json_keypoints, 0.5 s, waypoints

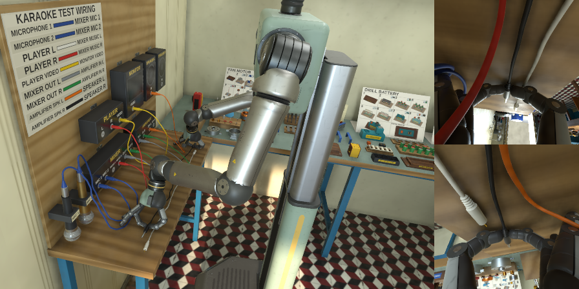R 373 -425 2, -1 -43 -90, 97 -22 9, 7, tips 0 -14 127, 23 99 133, 0 11 131, -23 87 141. L 434 205 2, 10 40 -91, -99 8 -8, 7, tips 0 15 128, 23 -99 132, 0 -10 131, -23 -86 141. Base. Camera 174 1013 821, 4 -88 -48, -99 -10 9
{"right": {"points": [374.6, -373.3, 110.2, 359.9, -421.8, 0.6, 386.3, -427.7, 3.1], "thumb": [0.0, -14.2, 127.1], "index": [23.0, 98.7, 132.7], "middle": [0.0, 10.6, 130.5], "ring": [-23.0, 86.6, 140.8]}, "left": {"points": [421.3, 157.1, 111.5, 420.2, 206.5, 1.4, 447.1, 204.4, 3.4], "thumb": [0.0, 14.9, 127.8], "index": [23.0, -99.5, 132.0], "middle": [0.0, -9.9, 130.7], "ring": [-23.0, -86.4, 140.9]}, "base": [0.0, 0.0, 0.000]}

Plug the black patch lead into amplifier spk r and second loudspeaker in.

{"right": {"points": [373.7, -373.9, 129.5, 361.2, -423.3, 20.4, 380.7, -427.7, 22.0], "thumb": [0.0, 2.7, 117.7], "index": [23.0, 89.7, 139.7], "middle": [0.0, -16.4, 110.4], "ring": [-23.0, 79.0, 145.0]}, "left": {"points": [419.9, 156.9, 133.8, 421.0, 206.9, 24.3, 440.9, 205.3, 25.6], "thumb": [0.0, -2.3, 117.3], "index": [23.0, -86.4, 140.7], "middle": [0.0, 16.8, 110.3], "ring": [-23.0, -77.9, 144.9]}}
